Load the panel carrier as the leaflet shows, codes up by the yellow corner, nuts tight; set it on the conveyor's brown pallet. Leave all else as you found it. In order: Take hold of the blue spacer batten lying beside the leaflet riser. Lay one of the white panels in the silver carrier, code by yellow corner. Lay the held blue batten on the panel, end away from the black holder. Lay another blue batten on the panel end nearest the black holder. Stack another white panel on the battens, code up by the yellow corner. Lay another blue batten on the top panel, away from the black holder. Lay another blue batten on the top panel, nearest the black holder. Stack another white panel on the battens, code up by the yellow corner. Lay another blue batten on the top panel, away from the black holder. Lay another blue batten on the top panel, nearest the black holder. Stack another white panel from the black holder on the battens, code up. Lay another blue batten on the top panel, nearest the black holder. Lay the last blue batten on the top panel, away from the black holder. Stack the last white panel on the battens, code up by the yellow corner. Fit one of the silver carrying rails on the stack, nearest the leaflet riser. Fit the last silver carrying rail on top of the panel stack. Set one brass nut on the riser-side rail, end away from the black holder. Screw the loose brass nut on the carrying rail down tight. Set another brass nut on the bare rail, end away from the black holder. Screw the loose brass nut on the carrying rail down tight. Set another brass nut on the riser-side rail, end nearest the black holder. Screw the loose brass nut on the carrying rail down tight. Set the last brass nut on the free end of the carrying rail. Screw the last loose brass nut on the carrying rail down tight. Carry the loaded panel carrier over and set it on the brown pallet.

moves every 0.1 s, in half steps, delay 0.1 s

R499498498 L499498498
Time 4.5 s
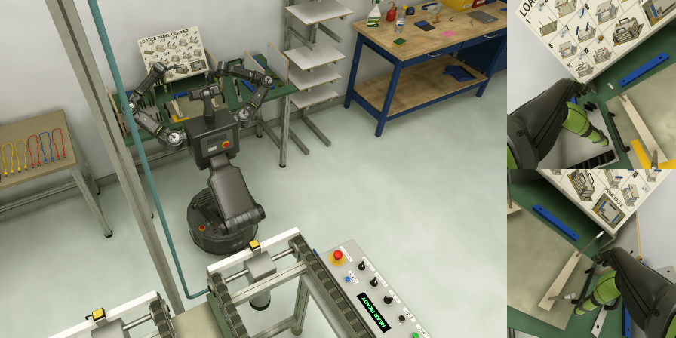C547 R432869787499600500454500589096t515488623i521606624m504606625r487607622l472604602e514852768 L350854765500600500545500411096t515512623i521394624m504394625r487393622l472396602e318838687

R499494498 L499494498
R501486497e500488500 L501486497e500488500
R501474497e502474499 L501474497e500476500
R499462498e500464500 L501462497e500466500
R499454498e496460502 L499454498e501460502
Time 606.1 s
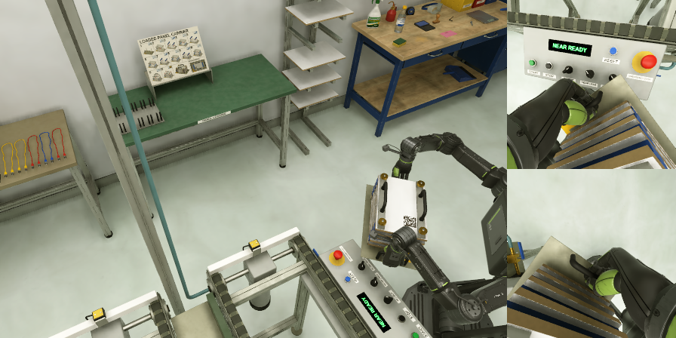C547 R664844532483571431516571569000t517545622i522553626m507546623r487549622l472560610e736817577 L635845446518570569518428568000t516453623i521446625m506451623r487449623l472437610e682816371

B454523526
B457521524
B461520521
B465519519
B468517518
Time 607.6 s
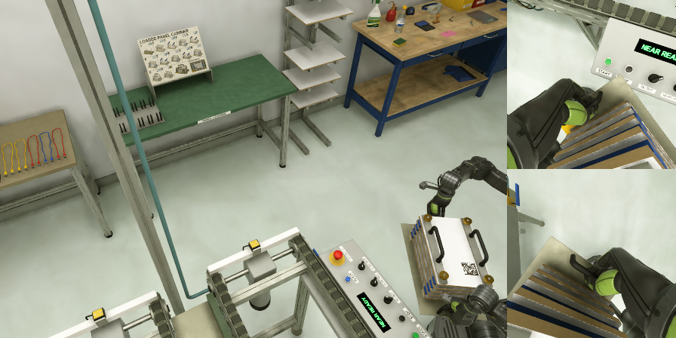C547 R688844486494570429505571570000t517545622i522553626m507546623r487549622l472560610e749817541 L673844396507570571507429570000t516453623i521446625m506451623r487449623l472437610e727816331

B515527522
B519535529
B523541534
B526547539
B528552542
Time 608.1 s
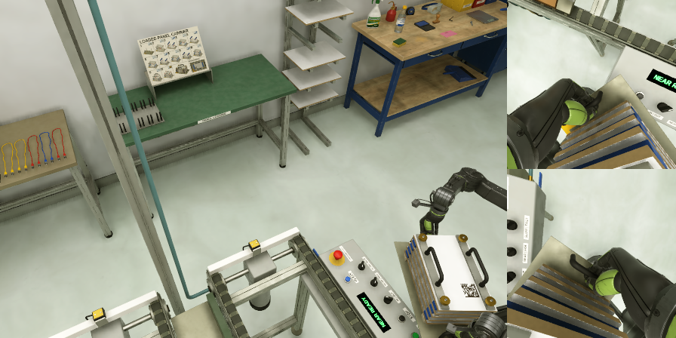C547 R672844455502571429498571570000t517545622i522553626m507546623r487549622l472560610e724817515 L665845365500570571499429570000t516453623i521446625m506451623r487449623l472437610e727816303

B530555545
B532558548
B533560550
B532560550
B532560550
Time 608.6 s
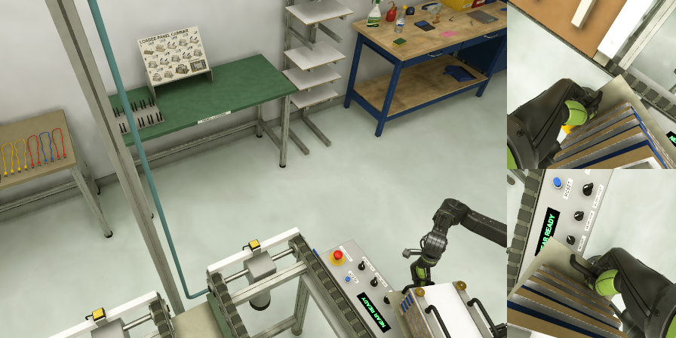C547 R650844401514570431485571569000t517545622i522553626m507546623r487549622l472560610e691817468 L660845311487570570487429569000t516453623i521446625m506451623r487449623l472437610e733816260

B532559548
B531557546
B529553543
B526547539
B523541534
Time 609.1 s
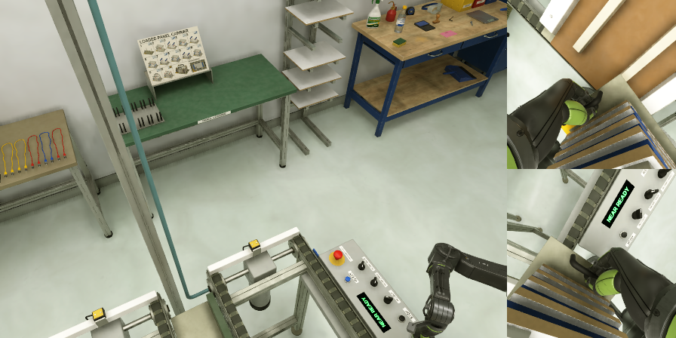C547 R640844343526571434473571566000t517545622i522553626m507546622r487549622l472560610e669817418 L665845256475570567475428565000t516453622i521445626m506452623r487448623l472437610e745816220

B520535529
B516528523
B511520516
B507512510
hold
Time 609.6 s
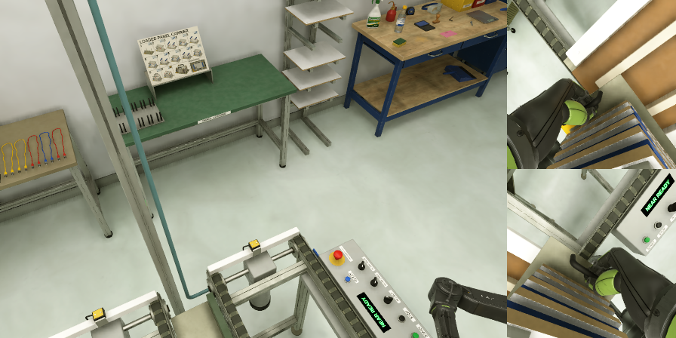C547 R639844312532571437468571563000t517545622i522553626m507546622r487549622l472560610e661817395 L672845228469570565470428563000t516452622i521445626m506452623r487448623l472437610e753816203

hold
R503482512500500500500 L506482504498500501500 B500500500
L508482499 B504503501
B513511501
R502482495 B524520502
